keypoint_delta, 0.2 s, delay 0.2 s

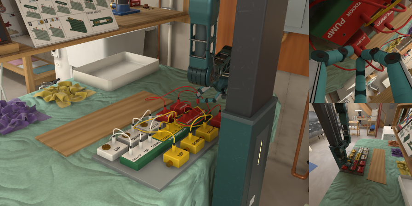R 215 640 1478, -67 71 23, -69 -71 15, 12, tips 0 -23 153, 9 5 149, -8 5 150. Base. Camera 1549, 1 42 91, 100 -2 0

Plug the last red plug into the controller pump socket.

R508518499479481499498497498t500500500i487493492m513493491 B500500500
